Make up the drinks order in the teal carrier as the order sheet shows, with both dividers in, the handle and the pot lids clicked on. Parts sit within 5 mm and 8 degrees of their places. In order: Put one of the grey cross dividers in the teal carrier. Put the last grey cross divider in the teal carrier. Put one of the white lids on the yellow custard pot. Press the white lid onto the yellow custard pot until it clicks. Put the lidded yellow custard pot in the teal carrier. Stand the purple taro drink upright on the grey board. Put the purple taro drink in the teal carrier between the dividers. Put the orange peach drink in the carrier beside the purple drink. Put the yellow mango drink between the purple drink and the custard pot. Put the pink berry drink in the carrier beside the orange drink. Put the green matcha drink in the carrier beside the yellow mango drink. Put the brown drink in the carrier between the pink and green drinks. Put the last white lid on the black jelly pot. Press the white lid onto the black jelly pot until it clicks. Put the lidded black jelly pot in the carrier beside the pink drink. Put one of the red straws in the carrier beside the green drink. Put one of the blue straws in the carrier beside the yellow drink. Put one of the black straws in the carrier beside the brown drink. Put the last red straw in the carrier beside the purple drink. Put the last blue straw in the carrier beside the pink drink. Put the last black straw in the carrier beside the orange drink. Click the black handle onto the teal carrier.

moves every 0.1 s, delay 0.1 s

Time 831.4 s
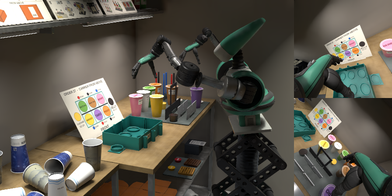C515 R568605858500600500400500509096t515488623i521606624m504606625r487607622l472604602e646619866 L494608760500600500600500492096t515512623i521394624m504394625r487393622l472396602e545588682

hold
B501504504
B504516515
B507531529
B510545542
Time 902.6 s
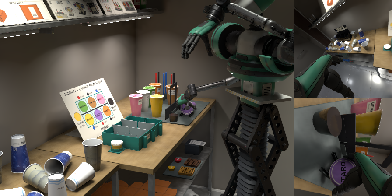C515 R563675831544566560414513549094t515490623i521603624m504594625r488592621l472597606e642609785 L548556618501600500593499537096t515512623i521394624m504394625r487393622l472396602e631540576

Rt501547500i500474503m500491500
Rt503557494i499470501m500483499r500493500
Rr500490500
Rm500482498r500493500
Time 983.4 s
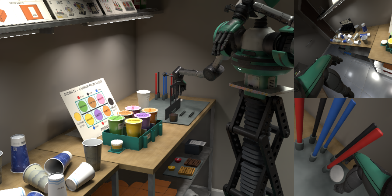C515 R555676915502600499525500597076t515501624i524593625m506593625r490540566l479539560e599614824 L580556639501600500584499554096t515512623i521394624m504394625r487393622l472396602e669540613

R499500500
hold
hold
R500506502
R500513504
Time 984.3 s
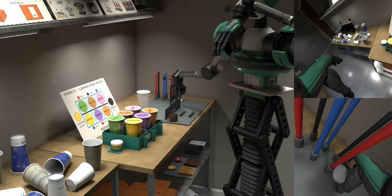C515 R554683916502600499525501597076t515501624i524593625m506593625r490540566l479539560e596612825 L580556639501600500584499554096t515512623i521394624m504394625r487393622l472396602e669540613

R500504500
hold
Rm500500501
hold
Rt500503500i500497500m500497501
R500502499t500509500i500491500m501491501
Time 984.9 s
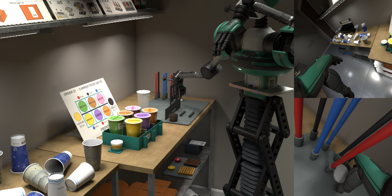C515 R554684916502600500525500597076t515501624i524593625m506592625r490540566l479539560e595611826 L580556639501600500584499554096t515512623i521394624m504394625r487393622l472396602e669540613

R500501499t500512500i500488500m501488500
Rt500511500i500489500
Rt500504500i500495500m500495500
Rt501501500i499500500m499500500
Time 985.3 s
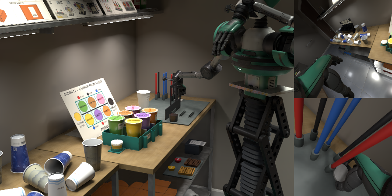C515 R554683916502600500525500597058t515510624i524581625m507583625r490540566l479539560e595611826 L580556639501600500584499554096t515512623i521394624m504394625r487393622l472396602e669540613

Rt501506500i500498500m500498500r500500499l500500499
Rt501507500i500497500m500497500r500500497l500500497
Rt501508500i500496500m500496500
Rr500500497l501500497
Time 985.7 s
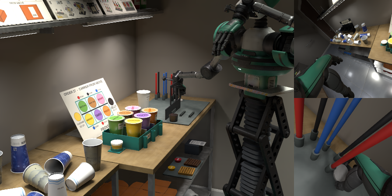C515 R554683916502600500525500597057t515511624i524581625m507583625r490540564l479539558e595611826 L580556639501600500584499554096t515512623i521394624m504394625r487393622l472396602e669540613

Rt500507500r500500497
Rm500496499l501501498
R501500500r500500497l500500498
R501496500
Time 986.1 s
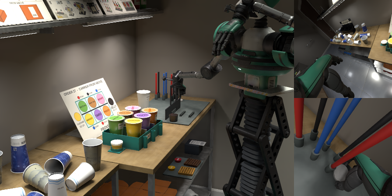C515 R554683916502600499525500597056t515511625i524581626m506583625r490540560l479540554e596611826 L580556639501600500584499554096t515512623i521394624m504394625r487393622l472396602e669540613

R501486500i499496500r500501498l500501498
R500474500
R500457500e514502502
R500442499t500508499r499501499e514499504
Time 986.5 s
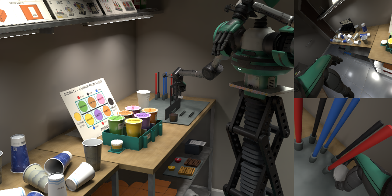C515 R554676916502600499525500597056t515510625i523581626m506582625r490541558l479541553e598612825 L580556639501600500584499554096t515512623i521394624m504394625r487393622l472396602e669540613

R500431500e511496507
R500428500e505492509
R499427500e501488512
R497429499500498499500
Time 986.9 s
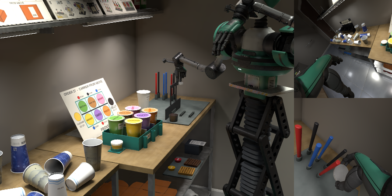C515 R554648916502600500526500597056t515511624i523581626m506583625r490542558l479541552e603611827 L580556639501600500584499554096t515512623i521394624m504394625r487393622l472396602e669540613

R486446491500490499500
R475466482500481499500
R470481477499476500500
R469488475499475500500
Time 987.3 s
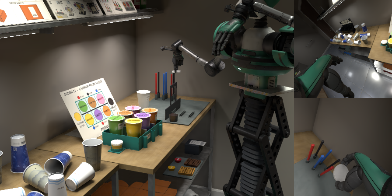C515 R547628911503600501508499600056t514511624i523581626m506583625r490542558l479541552e602608831 L580556639501600500584499554096t515512623i521394624m504394625r487393622l472396602e669540613

R470493474500475500500
R471495474500475500500e505503498
R473496473499475501500e505502499
R474497472499475501500
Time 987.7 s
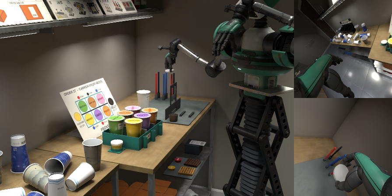C515 R534625899502600501468500595056t514511624i523581626m506583625r490542558l479541552e604609830 L580556639501600500584499554096t515512623i521394624m504394625r487393622l472396602e669540613

R475498470500475501500
R476498469500475501500
R477498468500475500500
R479499467499475500500
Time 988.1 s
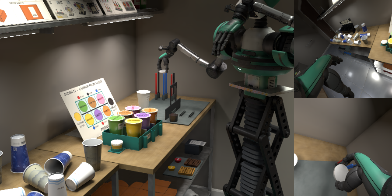C515 R523624886502600502436500577056t515511624i523581626m506583625r490542558l479541552e605611828 L580556639501600500584499554096t515512623i521394624m504394625r487393622l472396602e669540613

R481499465499476500500
R483499463499476501500
R486500460499475501500
R490500457499475501500
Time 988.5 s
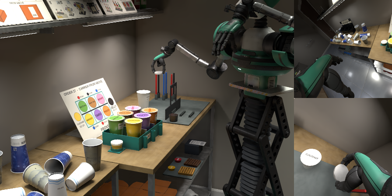C515 R517624873501600502416500554056t515511624i523581626m506583625r490542558l479541552e605611828 L580556639501600500584499554096t515512623i521394624m504394625r487393622l472396602e669540613

R493500454500475500500e508503498
R497501451500475500500e510503497
R503503445499476500500e512505494
R509503440499476500500
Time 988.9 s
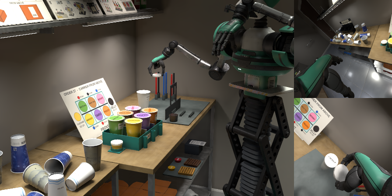C515 R514624850500600502401499516056t514511624i523581626m506583625r490542558l479541552e609613825 L580556639501600500584499554096t515512623i521394624m504394625r487393622l472396602e669540613

R517507436499477500500
R524510434499479500500
R531514435499483499500
R535519439499486499500
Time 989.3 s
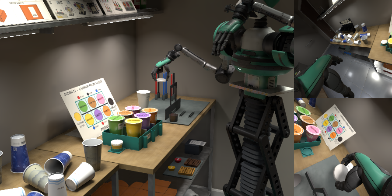C515 R521627827499600502401499489056t514511624i523581626m506583625r490542558l479541552e617617821 L579556639501600500584499554096t515512623i521394624m504394625r487393622l472396602e669540613

R535526446499490499500e547498484
R532533454499493499500e552483498
R526540467498496499500e544483497
R519544478498498500500e533486495
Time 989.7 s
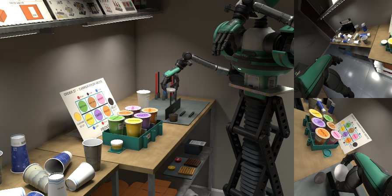C515 R535638805500600502403500475056t514511624i523581626m506583625r490542558l479541552e635616815 L580556639501600500584499554096t515512623i521394624m504394625r487393622l472396602e669540613

R510539489e520489500
R504530496e509493502
R500517500e503498500
R500507501e501500499
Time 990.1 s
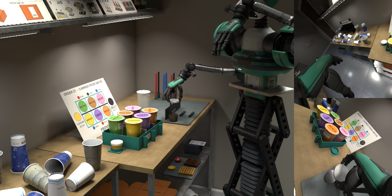C515 R539653801500600501403500474056t514511624i523581626m506583625r490542558l479541552e645611815 L580556639501600500584499554096t515512623i521394624m504394625r487393622l472396602e669540613

Re500500499
hold
hold
hold
R500510499
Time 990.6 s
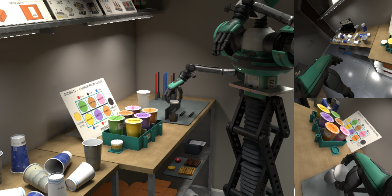C515 R539654801499600501403500474056t514511624i523581626m506583625r490542558l479541552e645611814 L580556639501600500584499554096t515512623i521394624m504394625r487393622l472396602e669540613

R500520498
R500529498e500497505
R500533499e499495508
R501531500e498498504
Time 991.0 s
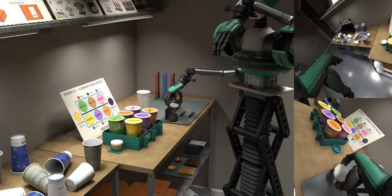C515 R539661800500600501403500474056t514511624i523581626m506583625r490542558l479541552e645611814 L580556639501600500584499554096t515512623i521394624m504394625r487393622l472396602e669540613

R500525500e497499504
R500517500e497497507
R500511500e497496507
R500505500
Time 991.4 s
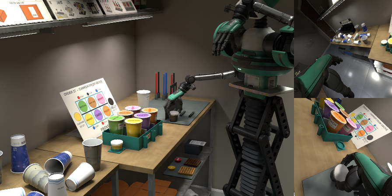C515 R539673800499600501403500474056t514511624i523581626m506583625r490542558l479541552e644610817 L580556639501600500584499554096t515512623i521394624m504394625r487393622l472396602e669540613

hold
R501500500
hold
hold
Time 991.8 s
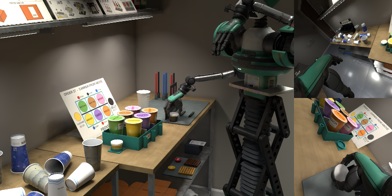C515 R539674800499600501403500474056t514511624i523581626m506583625r490542558l479541552e644609817 L580556639501600500584499554096t515512623i521394624m504394625r487393622l472396602e669540613

R500500500
R500499500t500504500i500498500m500498500
R500498500t501500500i500499500m500499500
R500497500t500499500i500501500m500501500
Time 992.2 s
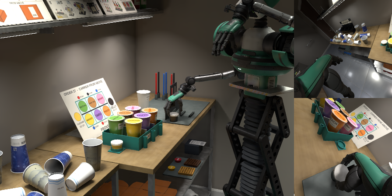C515 R539673800499600501403500474057t514510624i523581626m506583625r490542558l479541552e644609817 L580556639501600500584499554096t515512623i521394624m504394625r487393622l472396602e669540613

R500497500t500499500i500502500m500502500
R499497501t500498500i500503500m500503500
R498497502t500497500i500503500m500503500
R497494501t500496500i500505500m500503500r500500502l500499502
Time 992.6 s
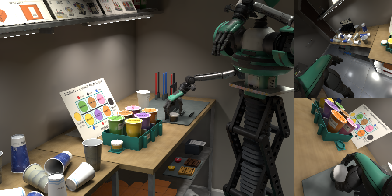C515 R539672801499600501403500474061t515508624i524584626m507586625r490542558l479541552e644609818 L580556639501600500584499554096t515512623i521394624m504394625r487393622l472396602e669540613

R498489500r500500504
R500489500r500499503l500499505
R501493501r500500502
R500496500r500500502l501499504
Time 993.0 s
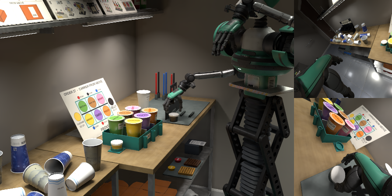C515 R538669801499600501403500474068t515505624i524588626m507588625r490541561l478539556e643609819 L580556639501600500584499554096t515512623i521394624m504394625r487393622l472396602e669540613

Rr500500502l501500502
Rr500500502
Rr500500502l500500501
Rr500500502
R500501501t500506500i500496499m500494500r500499502
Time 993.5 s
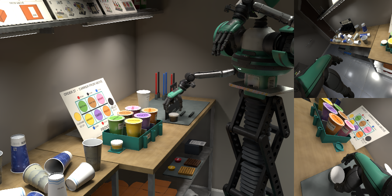C515 R538668801499600501403500474068t515505624i524588626m507588625r490541565l479539559e643608819 L580556639501600500584499554096t515512623i521394624m504394625r487393622l472396602e669540613

R500502501501499500500t500512500i500491499m500489500
R500503500t500512500i500489500m500488500
R500503500501500500500t500511500i500488500m500488500
R500502500t500509500i500490500m500495500
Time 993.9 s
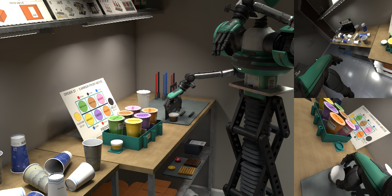C515 R538669801499600502404500473046t515516624i524578625m507576625r490540566l478539560e643608819 L580556639501600500584499554096t515512623i521394624m504394625r487393622l472396602e669540613

R500502500t500502500i500495500m500495500
R500502500t500503500i500497500
R500502500
R500502500t501514497i499493499m500494498r500500498l501500498
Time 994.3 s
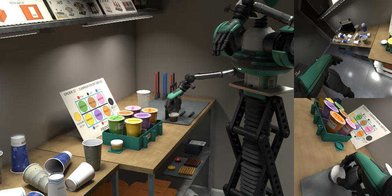C515 R538670801499600502404500473033t515522624i524570625m507570625r490540566l478539560e643609819 L580556639501600500584499554096t515512623i521394624m504394625r487393622l472396602e669540613

R500502500t500502500i500499500m500499500r500501500l501500500
R500504500i500502501m500501501r500500501
R500506500m500503501r500500501l500500501
R501508500i500501500
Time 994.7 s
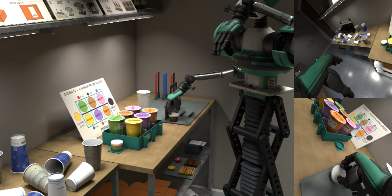C515 R538672801499600502404500473028t515526624i523569626m507568625r490540566l479539560e643609818 L580556639501600500584499554096t515512623i521394624m504394625r487393622l472396602e669540613

R501509500
R501512500t501499500
R501515500i501501500e498500503
R501516501e498498505
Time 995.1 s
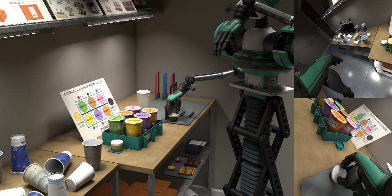C515 R538672801498600502404499473029t514524624i523568625m506569625r490540566l479539560e642609819 L580556639500600500584499554096t515512623i521394624m504394625r487393622l472396602e669540613

hold
Rt502503500i501500500m500499500
Rt502509499i500497500m500496499r500500498l500501498
Rt502515497i499494499m499493498r500500497l501500497
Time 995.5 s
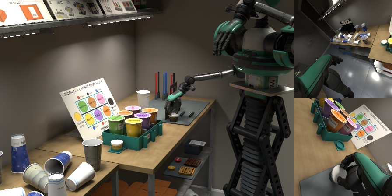C515 R538672801499600503404499473030t514524624i524568625m507569625r490540566l479539560e642609820 L580556639500600500584499554096t515512623i521394624m504394625r487393622l472396602e669540613

Rt503518496i499493499m499493498r500500497l501500497
Rt503516497r500500497l501500497
R502512501t503512498i500496499m500502500l500501499
R503506502t500490502i501509501m501513502r500500501l500500501
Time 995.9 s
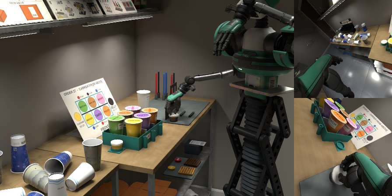C515 R537673800498600502404498473011t515537621i523565624m506561623r490540562l479539556e642609820 L580556639500600500584499554096t515512623i521394624m504394625r487393622l472396602e669540613

R505501502t499471504i501521502m501524503r500501503l500500503
R504497501t499467503i501525502m500524502r500501503
R502496501t500469501i500520500m500520500r500500502l500500502
Ri500507500m500508500
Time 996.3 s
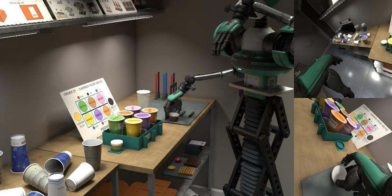C515 R538672801499600502404500473069t515506625i524589625m506589625r490541565l479539559e643608820 L580556639501600500584499554096t515512623i521394624m504394625r487393622l472396602e669540613

R500498500t500496500i500501500m500501500r500499501
R500498500t500502500r500500501
hold
Rt500502500
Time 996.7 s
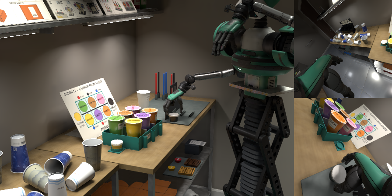C515 R538671801499600502404500473073t515503624i524590625m506591625r490540566l479539559e643608820 L580556639501600500584499554096t515512623i521394624m504394625r487393622l472396602e669540613

R500500500
hold
R500501500
R501501501
R501503501
R501507501
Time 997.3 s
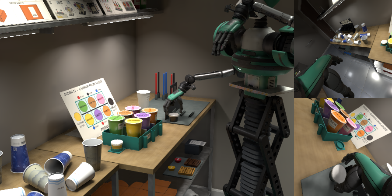C515 R538671801499600502404500473073t515503624i524590625m506591625r490540566l479539559e643608820 L580556639501600500584499554096t515512623i521394624m504394625r487393622l472396602e669540613

R501509500
R500509500
R500507500
R500504500
